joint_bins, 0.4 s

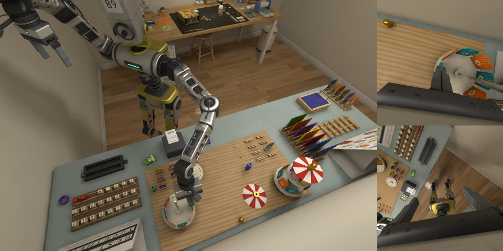R joints 154 1 -130 47 -22 115 -143, 398 -67 565, 0 0 -100, 0 -100 0, 110. L joints 85 63 -98 65 -107 62 52, 549 549 110, 31 29 -91, 69 -73 0, 1. Torso joints 469. Base. Camera 682 620 921, -51 -27 -82, -44 90 -2

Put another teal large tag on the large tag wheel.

128 128 128 128 128 128 128 255 128 128 128 128 129 128 127 46 128 128 128 128
